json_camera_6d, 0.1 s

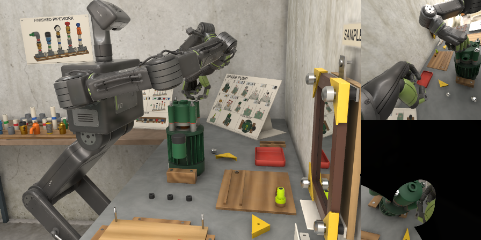R 57 -69 1163, 5 96 26, -94 -4 34, 2, tips 18 34 107, 18 60 108, 7 43 74, -10 40 66, -21 39 60. L 152 -206 1361, -4 100 1, -56 -3 83, 8, tips 18 -30 106, 18 -64 108, 6 -44 74, -10 -40 66, -22 -39 60. Base. Camera 487, -5 -97 -25
{"right": {"position": [0.057, -0.069, 1.163], "rotation": [-0.341, 0.262, -0.903, -0.939, -0.045, 0.341], "gripper": 0.002, "thumb": [0.018, 0.034, 0.107], "index": [0.018, 0.060, 0.108], "middle": [0.007, 0.043, 0.074], "ring": [-0.010, 0.040, 0.066], "little": [-0.021, 0.039, 0.060]}, "left": {"position": [0.152, -0.206, 1.361], "rotation": [-0.827, -0.028, -0.561, -0.560, -0.034, 0.828], "gripper": 0.008, "thumb": [0.018, -0.030, 0.106], "index": [0.018, -0.064, 0.108], "middle": [0.006, -0.044, 0.074], "ring": [-0.010, -0.040, 0.066], "little": [-0.022, -0.039, 0.060]}, "base": [0.000, 0.000, 0.000]}

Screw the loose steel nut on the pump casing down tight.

{"right": {"position": [0.057, -0.069, 1.163], "rotation": [-0.234, 0.255, -0.938, -0.971, -0.016, 0.238], "gripper": 0.002, "thumb": [0.017, 0.033, 0.106], "index": [0.018, 0.057, 0.108], "middle": [0.007, 0.043, 0.074], "ring": [-0.010, 0.040, 0.066], "little": [-0.021, 0.039, 0.060]}, "left": {"position": [0.151, -0.206, 1.361], "rotation": [-0.827, -0.028, -0.561, -0.561, -0.034, 0.827], "gripper": 0.009, "thumb": [0.018, -0.030, 0.107], "index": [0.018, -0.064, 0.108], "middle": [0.006, -0.044, 0.074], "ring": [-0.010, -0.040, 0.066], "little": [-0.021, -0.039, 0.060]}, "base": [0.000, 0.000, 0.000]}
